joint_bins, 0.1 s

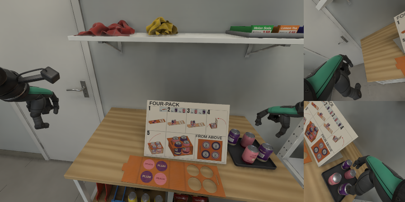R joints 20 60 11 73 72 -77 -34, 475 -573 1073, 0 0 -100, 97 24 0, 65, tips 15 8 125, 24 88 126, 6 88 125, -10 40 65, -21 40 59. L joints 56 59 -33 119 57 -97 45, 471 260 1204, -1 0 -100, -100 -9 1, 37, tips 15 -11 112, 15 -82 113, 6 -43 74, -10 -41 66, -21 -39 59. Torso joints 384. Base. Camera 98 -11 1468, 86 -11 -50, -12 -99 0

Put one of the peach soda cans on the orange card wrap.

123 123 127 127 128 133 119 187 128 128 128 128 128 128 128 128 128 128 128 128 128 128 128 128 128 128 128 128 128 128 99 128 128 128 128 128 128 128 128 128 128 128 128 128 128 128 128 128 128 128
